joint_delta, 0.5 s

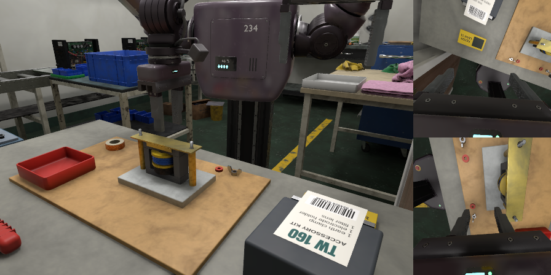R joints 133 24 -117 112 -69 33 98, 423 -77 109, 0 0 -100, 97 -23 0, 48. L joints 160 28 -138 101 -78 55 142, 450 210 251, 0 0 -100, 0 -100 0, 110. Torso joints 573. Base. Camera 916 186 288, -88 -32 -36, -34 94 -1

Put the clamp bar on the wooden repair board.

R461392469302493538407500 L501500500501499500500500 B500500500
